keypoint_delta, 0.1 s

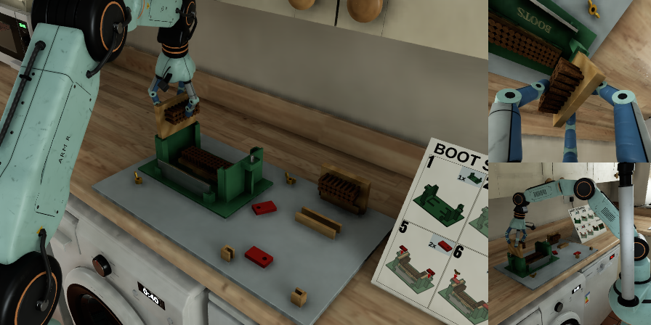R -161 473 1024, -7 97 23, -75 -20 62, 59, tips 0 -42 148, 29 18 147, -30 20 147. Base. Camera 658, 1 53 85, 100 -2 0

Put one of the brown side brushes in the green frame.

R504505504485498506507504488t500525494i493486496m507484496 B500500500
